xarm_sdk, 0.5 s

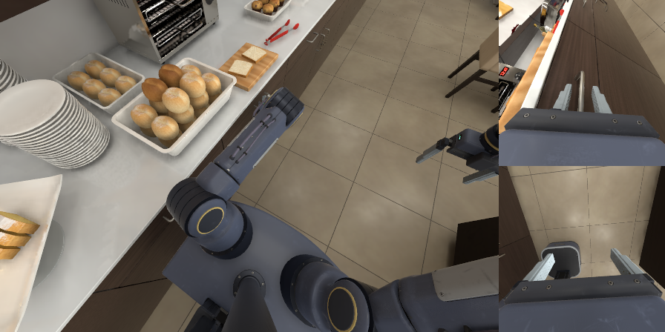R 505 -305 303, 0 0 -100, 0 -100 0, 110. L 700 349 53, 84 49 -23, 0 -42 -91, 39. Camera 27 33 772, 38 24 -89, 53 -85 0
right.set_servo_cartesian([504.8, -305.0, 303.1, 180.0, 0.1, 0.0])
right.set_gripper_position(850)
left.set_servo_cartesian([700.1, 349.2, 52.9, -104.4, -20.7, -54.5])
left.set_gripper_position(299)

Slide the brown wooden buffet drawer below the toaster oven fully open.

right.set_servo_cartesian([505.0, -304.9, 303.1, 180.0, 0.1, 0.0])
left.set_servo_cartesian([700.5, 349.1, 52.5, -104.0, -20.6, -54.6])
left.set_gripper_position(0)
